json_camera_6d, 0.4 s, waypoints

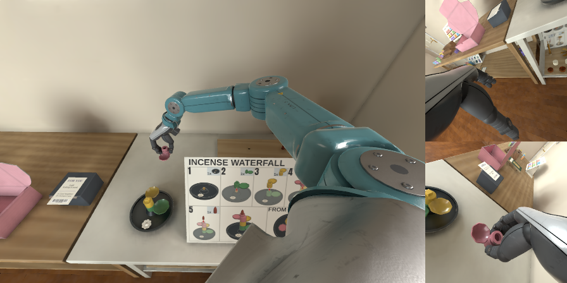R -189 38 660, 14 76 63, -98 4 18, 22, tips 15 30 124, 24 67 125, 6 67 125. L -366 520 249, 4 77 63, 71 42 -56, 96, tips 15 12 123, 21 -106 124, 4 -106 125. Base. Head -45 42. Camera 619, 0 -75 -67
{"right": {"position": [-0.189, 0.038, 0.660], "rotation": [-0.114, 0.646, -0.755, -0.983, 0.035, 0.179], "gripper": 0.022, "thumb": [0.015, 0.030, 0.124], "index": [0.024, 0.067, 0.125], "middle": [0.006, 0.067, 0.125]}, "left": {"position": [-0.366, 0.520, 0.249], "rotation": [0.702, -0.472, 0.533, 0.711, 0.424, -0.561], "gripper": 0.096, "thumb": [0.015, 0.012, 0.123], "index": [0.021, -0.106, 0.124], "middle": [0.004, -0.106, 0.125]}, "base": [0.000, 0.000, 0.000], "head": [-0.791, 0.729]}

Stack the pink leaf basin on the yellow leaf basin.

{"right": {"position": [-0.252, 0.036, 0.646], "rotation": [-0.548, 0.542, -0.637, -0.830, -0.259, 0.494], "gripper": 0.008, "thumb": [0.017, 0.051, 0.117], "index": [0.022, 0.056, 0.122], "middle": [0.006, 0.056, 0.121]}, "left": {"position": [-0.366, 0.520, 0.249], "rotation": [0.702, -0.472, 0.533, 0.711, 0.424, -0.561], "gripper": 0.096, "thumb": [0.015, 0.012, 0.123], "index": [0.021, -0.106, 0.124], "middle": [0.004, -0.106, 0.125]}, "base": [0.000, 0.000, 0.000], "head": [-0.789, 0.729]}
